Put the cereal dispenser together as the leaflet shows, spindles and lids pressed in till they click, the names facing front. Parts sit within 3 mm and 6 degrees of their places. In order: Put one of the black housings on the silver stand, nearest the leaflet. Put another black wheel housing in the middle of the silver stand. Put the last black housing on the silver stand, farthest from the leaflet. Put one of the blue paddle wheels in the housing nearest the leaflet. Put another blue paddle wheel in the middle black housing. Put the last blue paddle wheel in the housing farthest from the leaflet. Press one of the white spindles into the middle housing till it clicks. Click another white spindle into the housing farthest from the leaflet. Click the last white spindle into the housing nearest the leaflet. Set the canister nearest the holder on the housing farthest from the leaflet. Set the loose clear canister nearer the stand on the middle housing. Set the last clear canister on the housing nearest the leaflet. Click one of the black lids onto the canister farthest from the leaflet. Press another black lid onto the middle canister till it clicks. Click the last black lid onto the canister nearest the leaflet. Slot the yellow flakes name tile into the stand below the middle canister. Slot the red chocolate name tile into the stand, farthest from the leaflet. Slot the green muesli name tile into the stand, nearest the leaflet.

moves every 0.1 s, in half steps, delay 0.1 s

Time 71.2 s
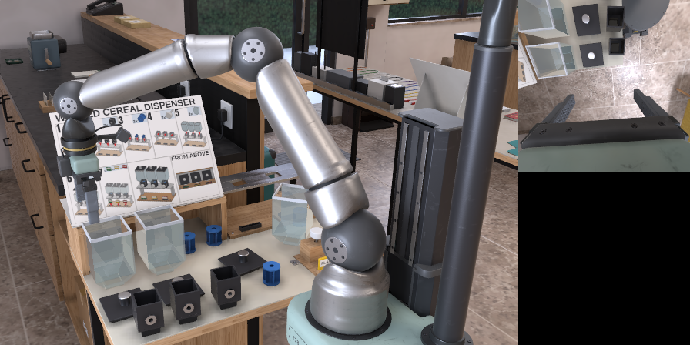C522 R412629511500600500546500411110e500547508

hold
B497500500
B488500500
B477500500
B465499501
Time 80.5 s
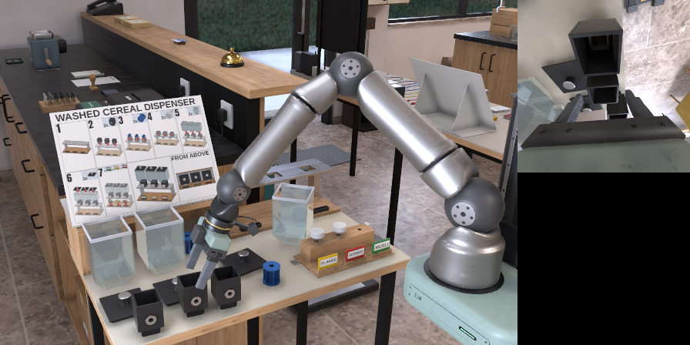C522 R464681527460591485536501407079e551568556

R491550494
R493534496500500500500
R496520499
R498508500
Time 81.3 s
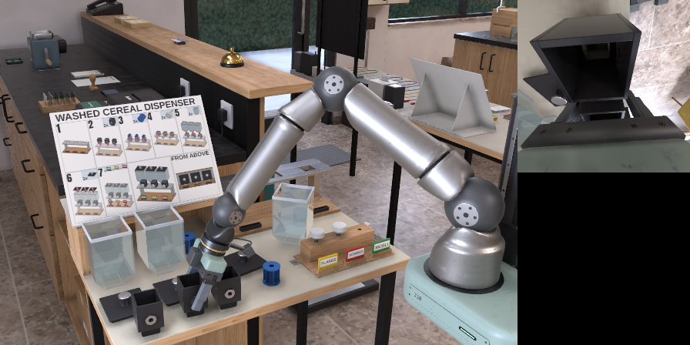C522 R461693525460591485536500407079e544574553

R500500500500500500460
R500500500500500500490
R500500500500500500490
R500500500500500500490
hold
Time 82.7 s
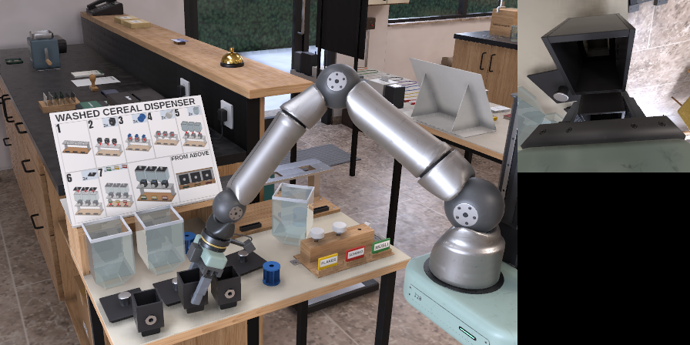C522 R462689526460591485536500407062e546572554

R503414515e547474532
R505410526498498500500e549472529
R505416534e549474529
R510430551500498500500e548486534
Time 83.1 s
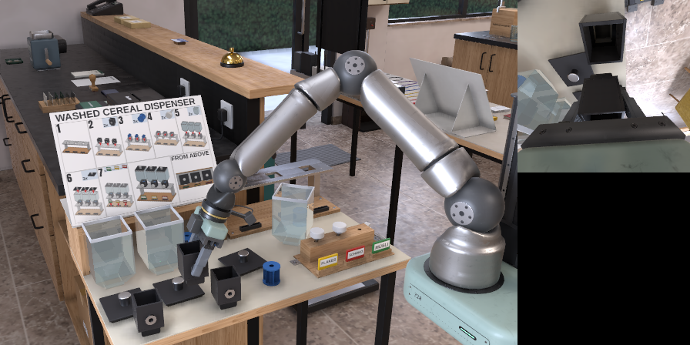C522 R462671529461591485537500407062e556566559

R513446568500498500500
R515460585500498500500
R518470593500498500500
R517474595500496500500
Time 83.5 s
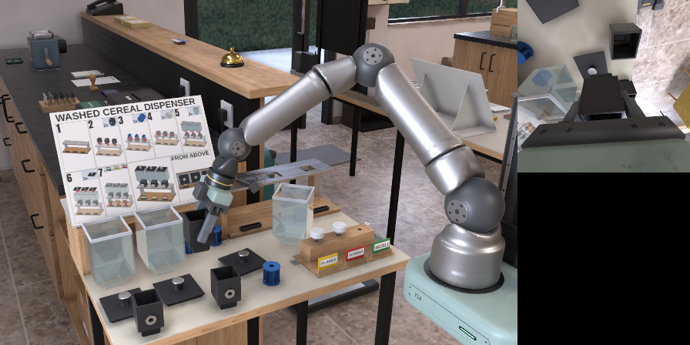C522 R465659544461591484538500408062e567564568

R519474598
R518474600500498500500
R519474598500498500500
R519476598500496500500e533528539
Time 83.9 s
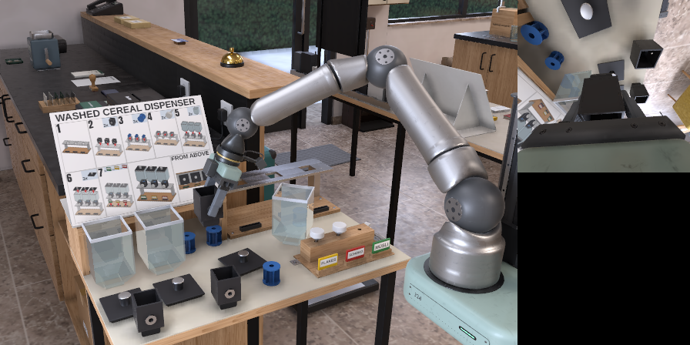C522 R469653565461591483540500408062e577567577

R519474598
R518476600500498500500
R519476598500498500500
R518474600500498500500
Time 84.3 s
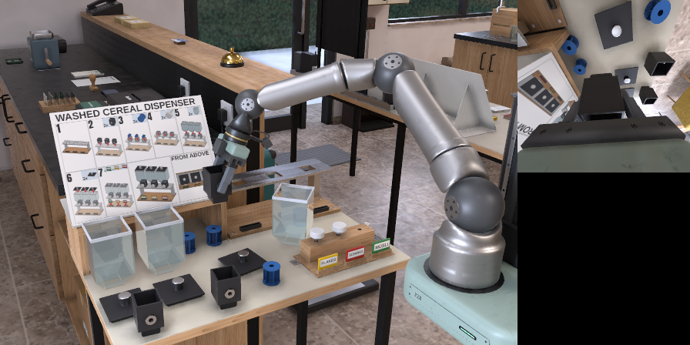C522 R474647587462591482543500409062e583573584

R519474598500498500500
R519474598500498500500
R519476598500496500500e494538519
R517474597
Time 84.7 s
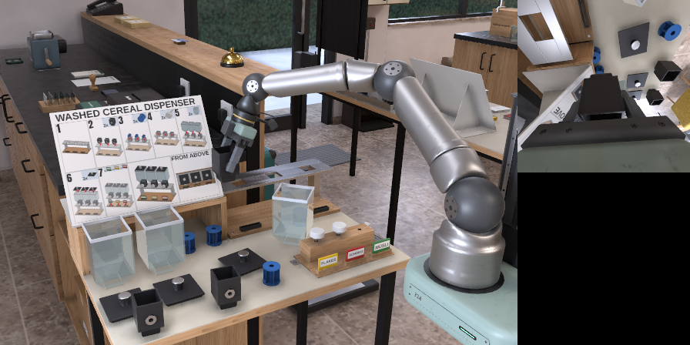C522 R478641609462591481544500410062e585578589

R517478597502498500500
R516488591502498500500
R514504580
R511532564500498500500
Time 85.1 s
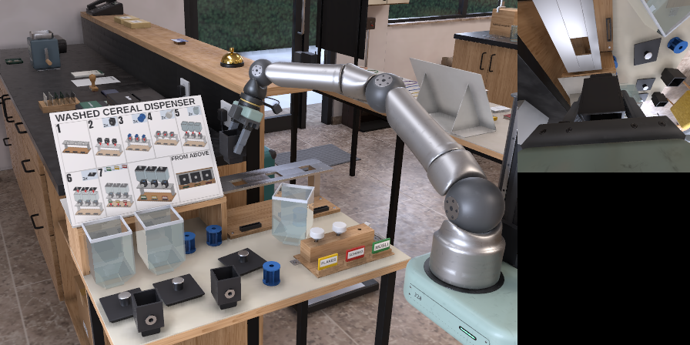C522 R482637630462591480546500411062e580587591

R509556547
R506570532
R504570519
R503556513
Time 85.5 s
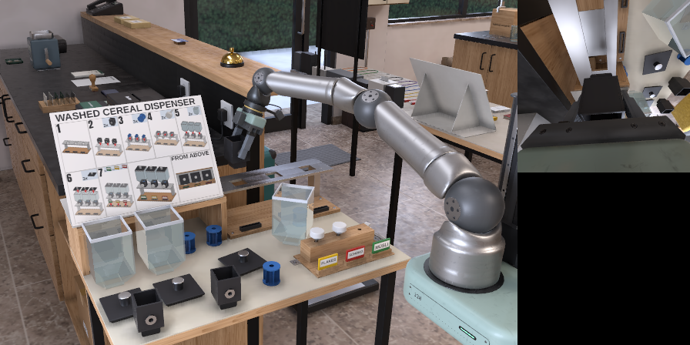C522 R485647641463591480547500412062e574598593

R500536508
R500516502
R500504500
hold
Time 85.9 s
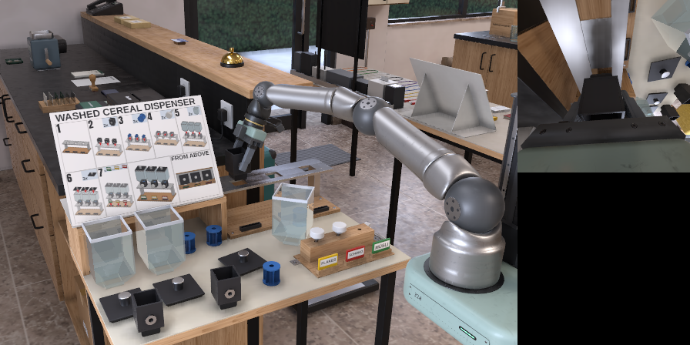C522 R485656643463591480547500412062e574602594

hold
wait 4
R502502500
R502506500
R502514500500498502500
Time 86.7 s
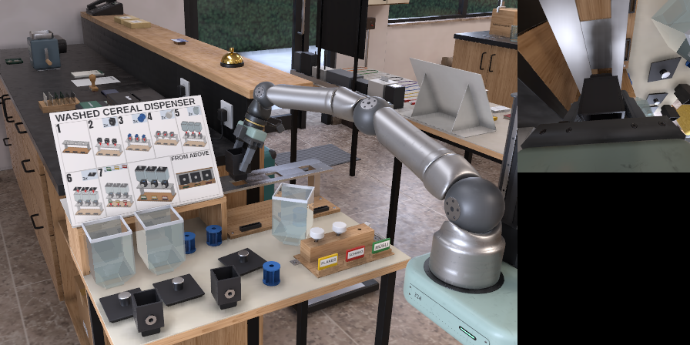C522 R485657643463591480547500412062e575602594

R500522498
R500524498500500500500
R500524500e505516505
R500526500
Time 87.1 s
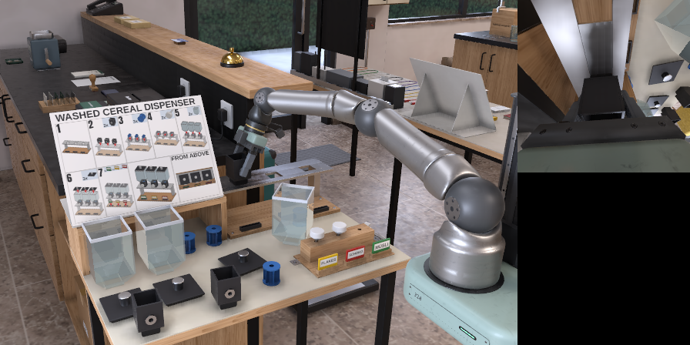C522 R485661642462590480548500412062e576603595

R500524500
R500512500
hold
hold
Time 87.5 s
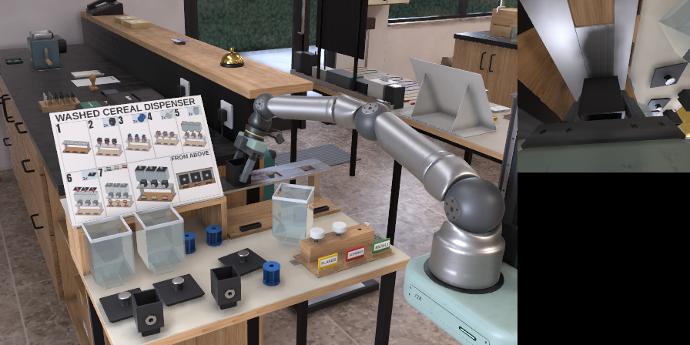C522 R485665642462590480548500412062e576606596

R500502502500500500510
hold
R500502500
hold
hold
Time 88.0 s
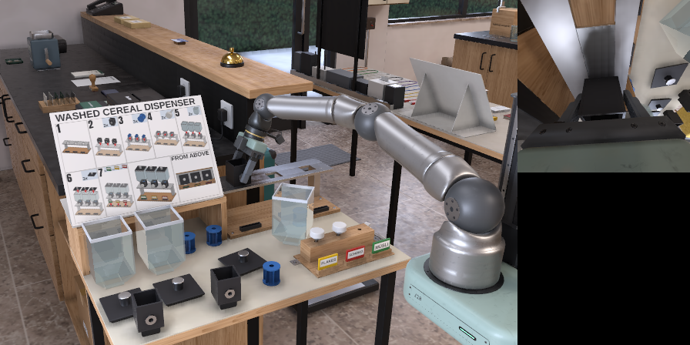C522 R485665643462590480548500412072e576606596

hold
R504490503
R505478503
R509462504
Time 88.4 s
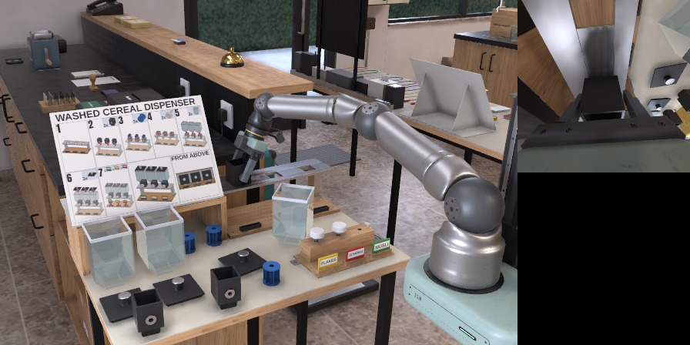C522 R486664643462590480548500412072e576606596

R511448504
R513438498500504500500
R511434488500508500500
R508436469498516498500
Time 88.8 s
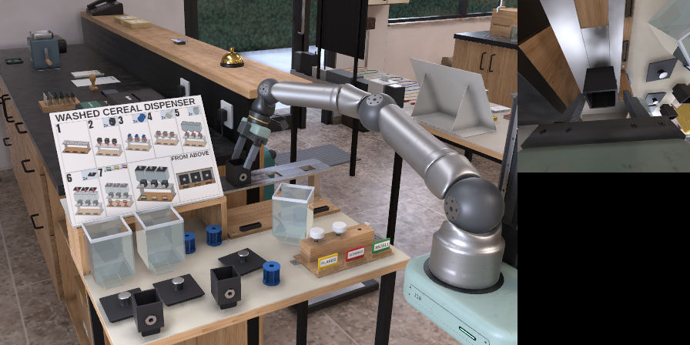C522 R488652643462590481546500411072e578600595

R502442451498524498500
R496446432499530496500e547420481
R496450422497534495504
R495460417497536495500
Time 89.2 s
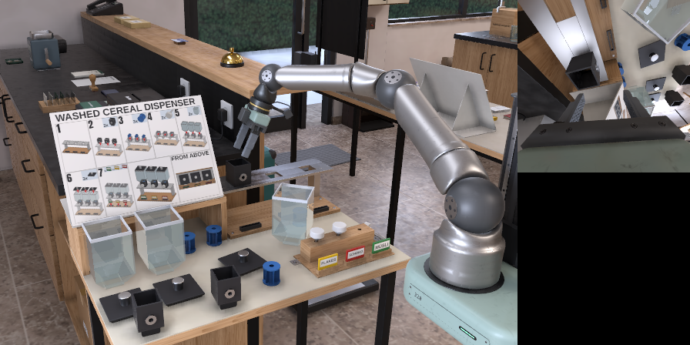C522 R488640631461591488528499404072e587584592

R495472417499536496500
R493492417499536496500
R495510417497538495500
R495528417496538497500
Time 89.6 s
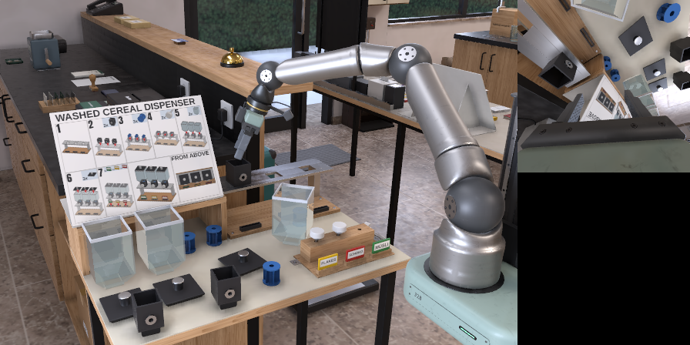C522 R487636613462592498500497400076e592566583

R495540415498536498500e483456452
R495546417499536496500
R495546417497536495500
R495544415497536495500
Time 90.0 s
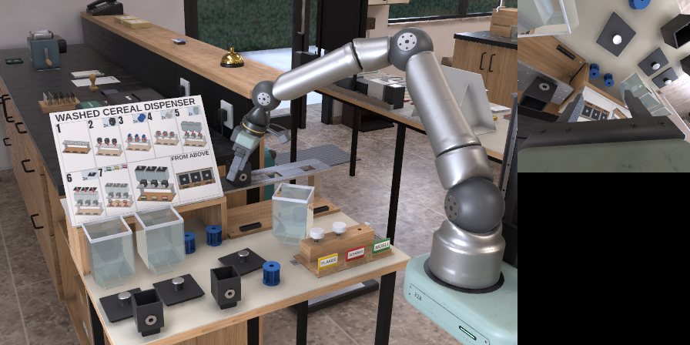C522 R485644594465593507472496404076e588556571

R495544417499536496500
R495544417499536496500
R497544416497538495500
R497544416499538496500e449494442
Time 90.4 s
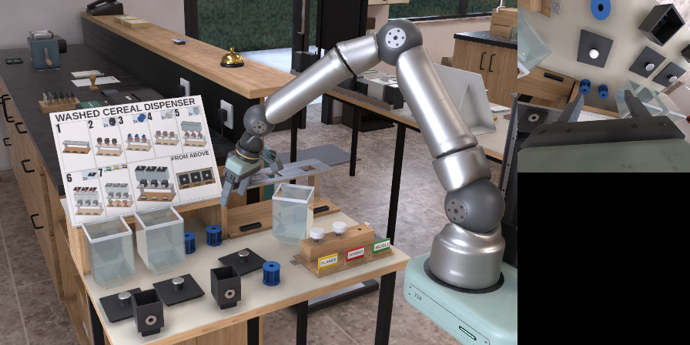C522 R484654576471594514446496416076e577550557

R495546415499536496500
R497544418499536496500
R497544416499538496500
R497546414499538496500
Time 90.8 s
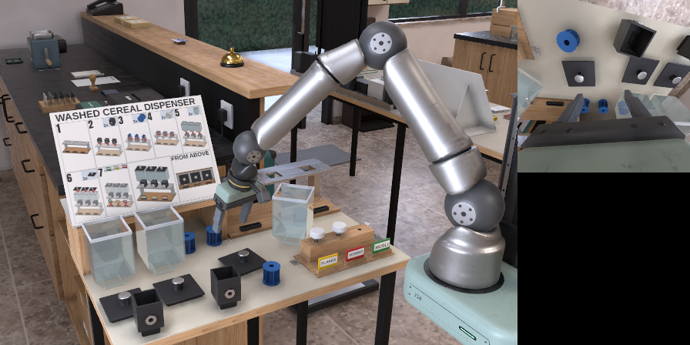C522 R483664557479595521425497434076e566549544

R497546416497536495500
R497540424497534495500
R495534434499530496500e460522465
R498526451500522498500e470518477
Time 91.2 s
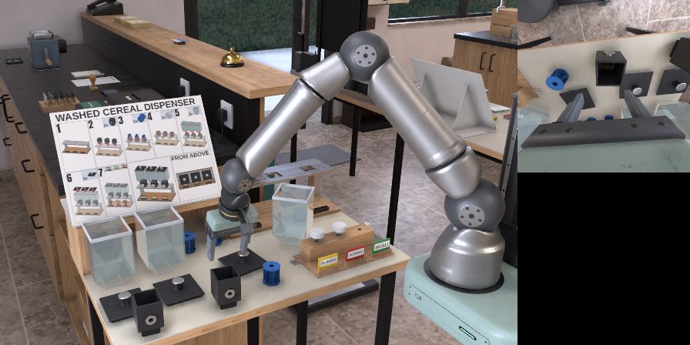C522 R482674540488596524410499457076e554553533

R499518467500512500500e483510484
R499508484498506500500
hold
R500500502500500500500
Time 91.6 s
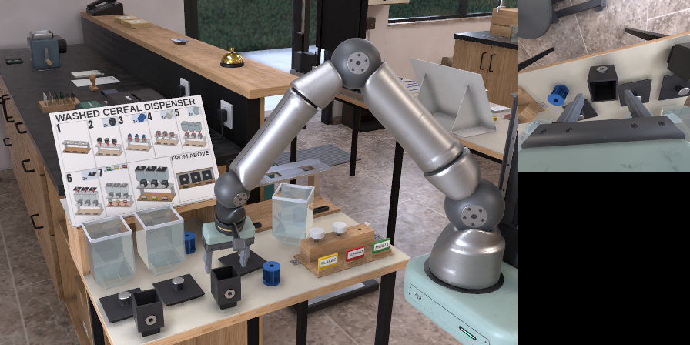C522 R482677534491597524406500465076e550555529

R502500500
hold
hold
hold
R500508502
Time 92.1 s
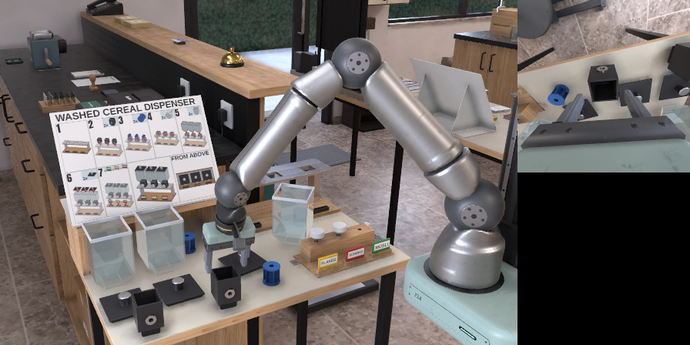C522 R482677534491597524406500465076e550555529

R500516502
R498528502
R497536504
R499536504
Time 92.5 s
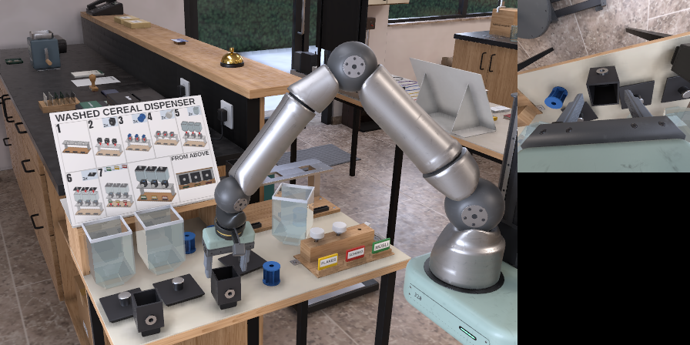C522 R482681534491597524406500465076e548557529

R499530504
R500522502
R500512500
R500504500
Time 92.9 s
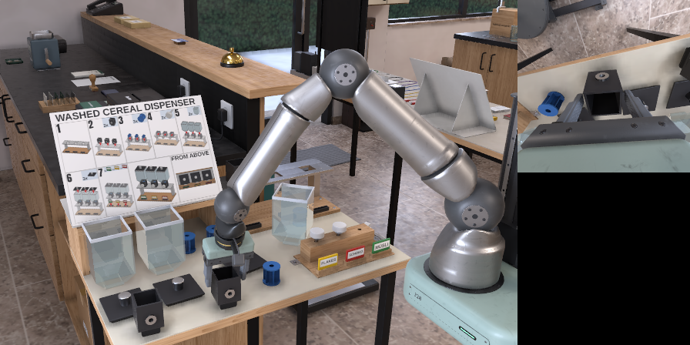C522 R482687535491597524406500465076e544561529

hold
R500500500500500500460
R500500500500500500460
R500500500500500500460
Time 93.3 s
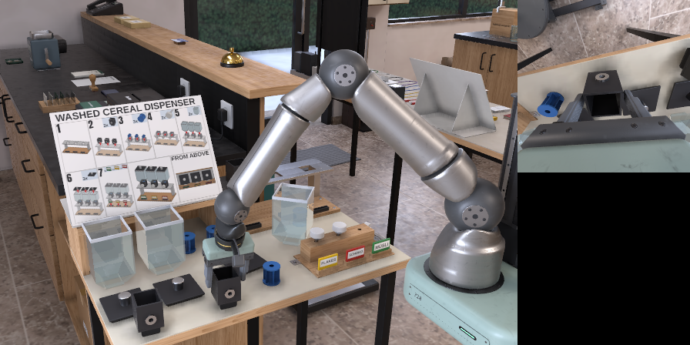C522 R482688535491597524406500465059e544561529

R500500500500500500490
R500500500500500500490
R500500500500500500490
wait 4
R500492500
R502482502
R503470513500498500500
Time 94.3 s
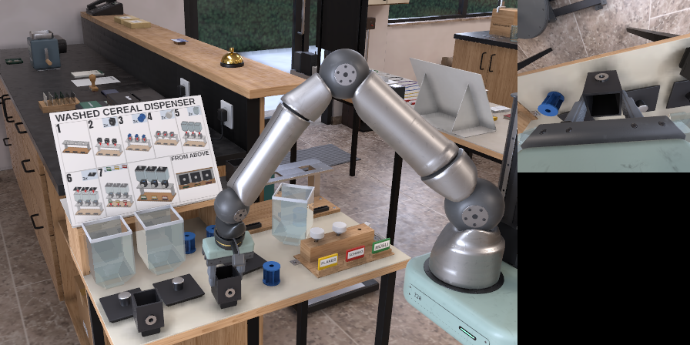C522 R482686535491597524406500465057e544561528

R507462528
R512454549
R516452569500498500500e543474539
R520452584e546476546
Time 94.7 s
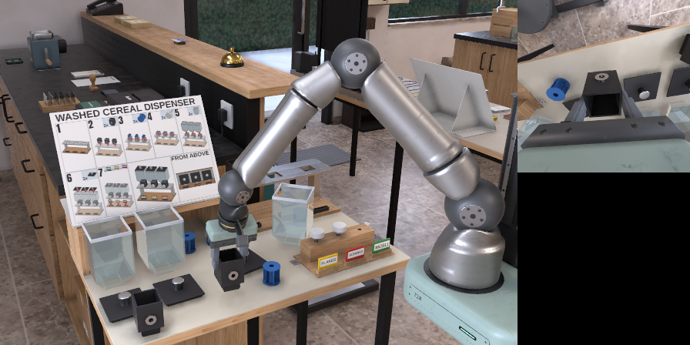C522 R484678543490597524407500464057e550556532

R522452590500498500500
R522452590500498500500
R522454592500498500500
R522454592500498500500
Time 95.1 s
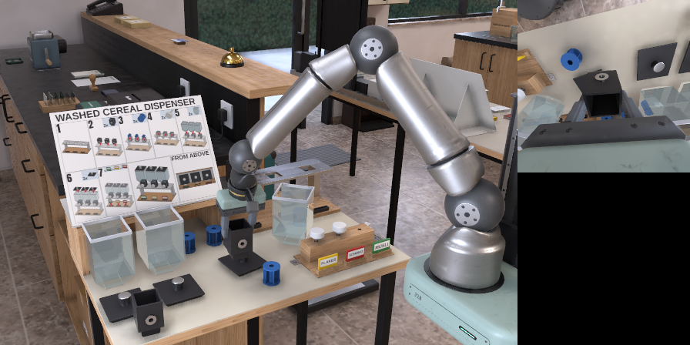C522 R489667563490597524408500462057e561551541

R524454593500496500500
R524452593
R521452594500498500500e540496535
R522454592500498500500e535500536
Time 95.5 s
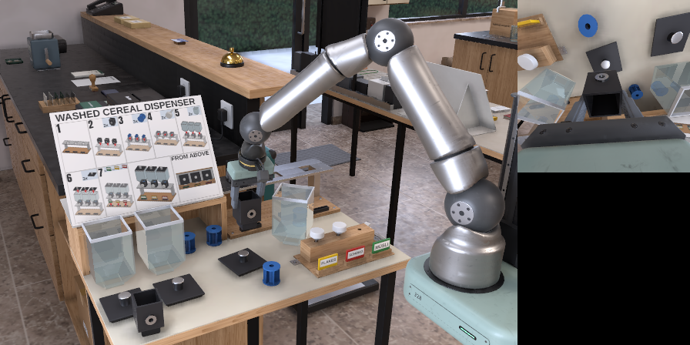C522 R494657583489597524408500460057e570548547

R524456593500498498500e532502533
R522454590500496500500
R522454592
R524454593502498500500
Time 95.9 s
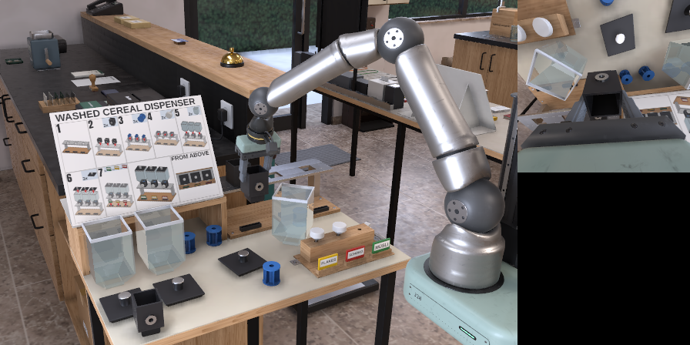C522 R499647603489597523409500458057e578548555

R522456592
R522464592500498500500
R524476593500496500500
R524496593e508534549
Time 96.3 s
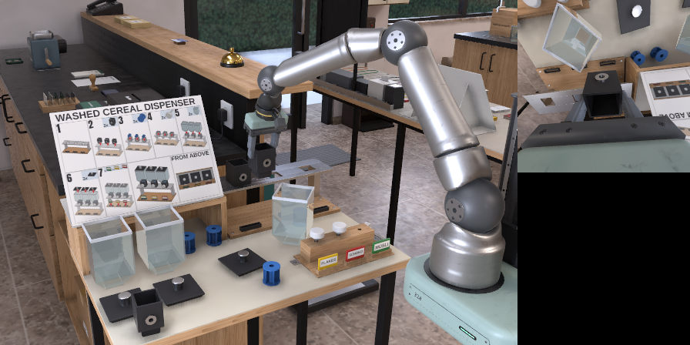C522 R504638624489597523410500456057e582551562

R522516592500498500500
R521534594500498500500
R522542590502498500500
R520542582502498500500
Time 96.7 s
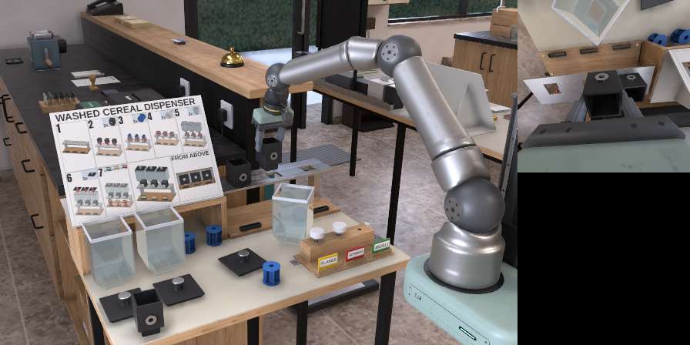C522 R509643644488597522411500454057e582560573

R518536571
R514526552500498500500
R508518532
R503508515
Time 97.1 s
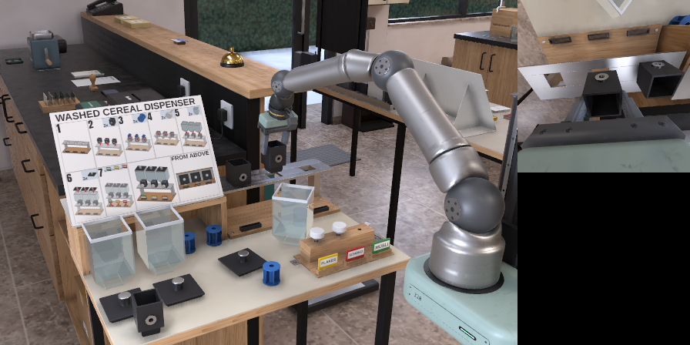C522 R513650658488597522412500453057e582570582

R501502504502500500500
R500500500
hold
hold
hold
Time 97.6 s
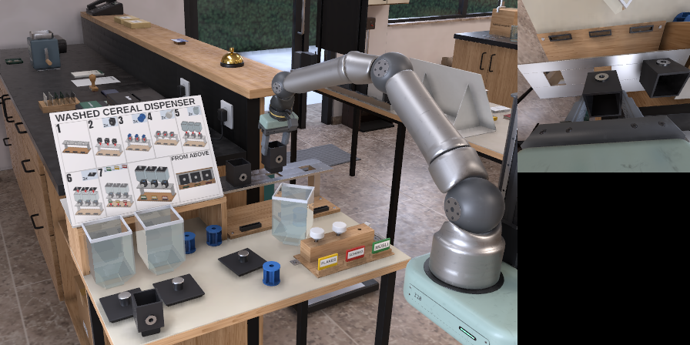C522 R513650659488597523412500453057e581572583

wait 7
R500502498
R502506498
R502514500
R500522500
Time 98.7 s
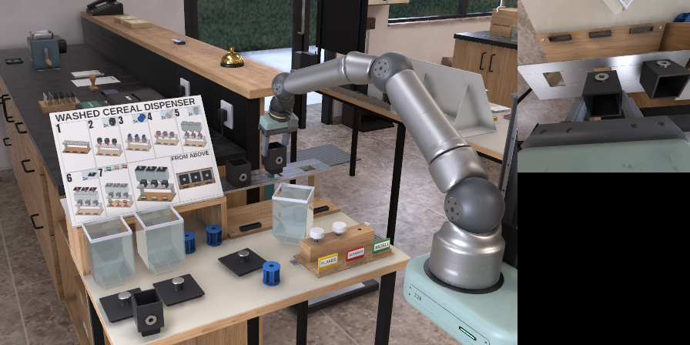C522 R513651659488597523412500453057e582572583

R498526500
R500524500
R500524500
R500522498
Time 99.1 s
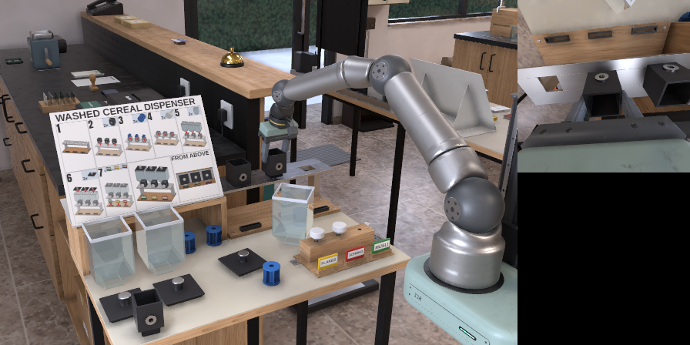C522 R513657659488597523412500453057e581573584

R500514500e505506507
hold
hold
hold
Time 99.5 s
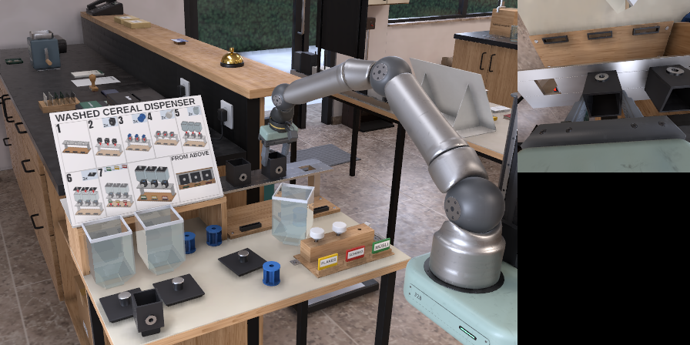C522 R513659659488597523412500453057e581575585

R500502500500500500513
hold
hold
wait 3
R500490498
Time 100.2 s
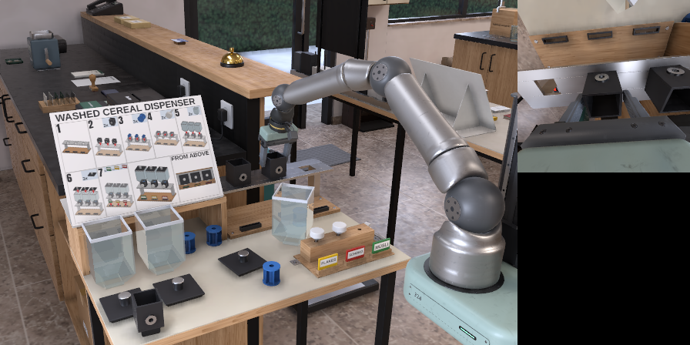C522 R513660659488597523412500453070e581575585

R501478496
R502462490
R499452484
R490448467
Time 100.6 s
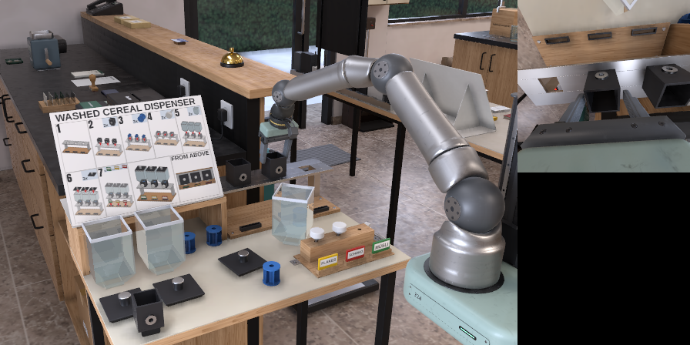C522 R513655658488597523412500453070e582572583

R479454451
R467470432500502500500
R460490416
R455506409e483472464
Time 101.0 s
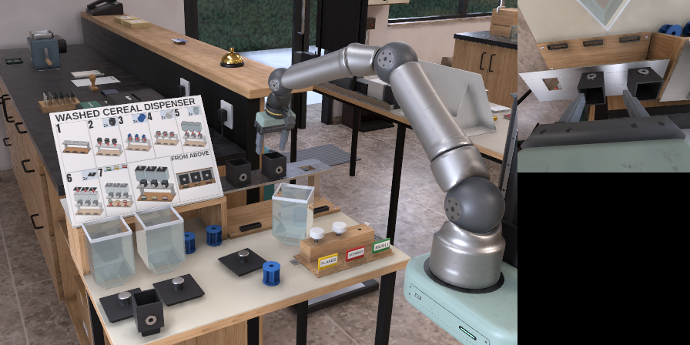C522 R509646648488596523412500453070e581564576

R456514407500502500506e481478465
R454516407e475480464
R454516405498502500500e471484463
R454518405498502500500e470488465
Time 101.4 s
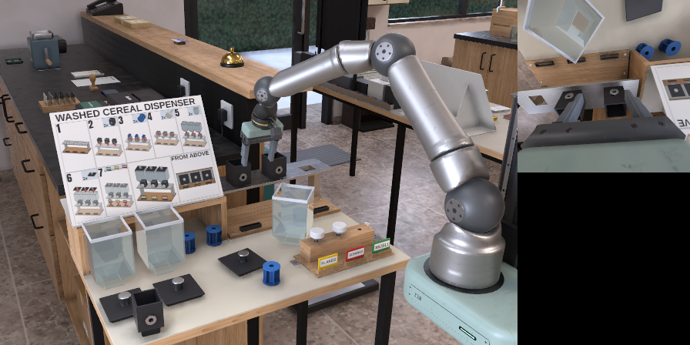C522 R499648627488596524411500454076e577558568

R454520405500502500500e468490465
R452518404e466492465
R454518407500502500500e466496465
R454518407e465500464
